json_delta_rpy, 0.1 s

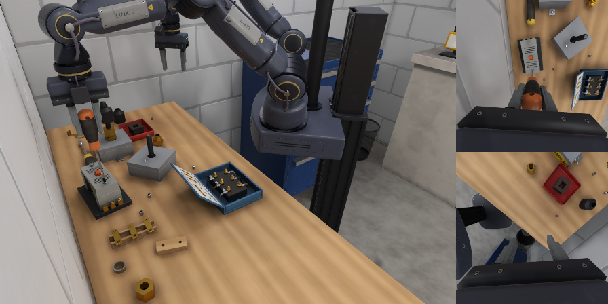R 481 1 1077, 0 0 -100, 100 0 0, 62. L 497 534 1094, 0 0 -100, -80 -60 0, 32. Base. Camera 68 1092 1425, 16 -83 -53, -98 -19 0

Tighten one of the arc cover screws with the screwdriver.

{"left": {"position": {"x": 0.0, "y": -0.8, "z": -0.6}, "rotation": {"roll": -0.5, "pitch": 0.0, "yaw": -11.2}, "grip": 0.00}}
